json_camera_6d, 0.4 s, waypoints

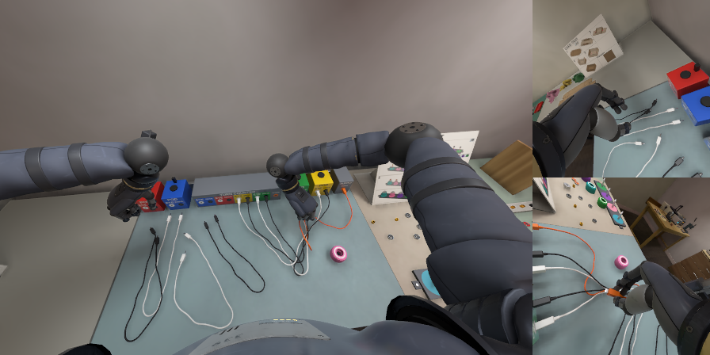R 133 129 640, 4 63 77, 77 48 -43, 5, tips 14 35 124, 23 56 126, 6 55 125, -10 42 56, -22 42 51. L -342 87 497, -1 60 80, 96 -22 19, 24, tips 15 -27 124, 23 -66 125, 6 -67 125, -10 -40 66, -21 -39 60. Base. Head -7 50. Camera 680, 0 -64 -77
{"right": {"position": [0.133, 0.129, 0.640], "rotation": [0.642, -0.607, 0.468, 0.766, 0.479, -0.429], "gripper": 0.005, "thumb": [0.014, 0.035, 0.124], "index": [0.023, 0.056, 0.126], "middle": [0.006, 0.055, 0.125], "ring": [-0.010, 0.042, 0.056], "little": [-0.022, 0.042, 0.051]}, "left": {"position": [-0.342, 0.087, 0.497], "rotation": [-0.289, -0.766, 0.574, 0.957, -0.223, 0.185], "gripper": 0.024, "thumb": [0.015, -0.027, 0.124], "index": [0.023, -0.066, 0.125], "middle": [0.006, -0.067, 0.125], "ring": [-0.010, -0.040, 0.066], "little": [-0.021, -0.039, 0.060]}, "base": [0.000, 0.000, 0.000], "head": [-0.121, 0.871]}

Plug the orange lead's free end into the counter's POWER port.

{"right": {"position": [0.072, 0.144, 0.668], "rotation": [0.210, -0.825, 0.525, 0.974, 0.132, -0.182], "gripper": 0.000, "thumb": [0.016, 0.053, 0.118], "index": [0.021, 0.046, 0.122], "middle": [0.005, 0.049, 0.121], "ring": [-0.011, 0.041, 0.057], "little": [-0.021, 0.042, 0.051]}, "left": {"position": [-0.342, 0.087, 0.497], "rotation": [-0.289, -0.766, 0.574, 0.957, -0.223, 0.185], "gripper": 0.025, "thumb": [0.015, -0.027, 0.124], "index": [0.024, -0.067, 0.125], "middle": [0.006, -0.067, 0.125], "ring": [-0.010, -0.040, 0.066], "little": [-0.021, -0.038, 0.060]}, "base": [0.000, 0.000, 0.000], "head": [-0.121, 0.872]}
